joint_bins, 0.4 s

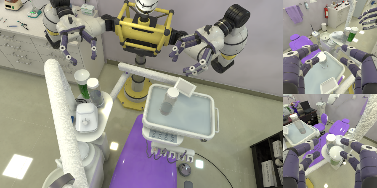R joints 97 33 -33 92 81 -97 104, 766 -217 1414, 61 56 -56, 67 -74 0, 85, tips 30 -56 235, 29 55 234, -29 56 234, -29 -56 235. L joints 110 38 -38 78 -87 101 -88, 735 316 1507, 56 -58 -59, -73 -68 -2, 89, tips 29 58 234, 29 -57 234, -29 -57 234, -29 58 234. Torso joints 492. Camera 1407 196 2167, -55 -5 -84, -22 97 9

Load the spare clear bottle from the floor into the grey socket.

133 133 130 138 127 121 143 108 128 128 128 128 128 128 128 128 128 128 128 128 128 128 128 128 128 128 128 113 128 128 128 128 128 128 128 128 128 128 128 128 128
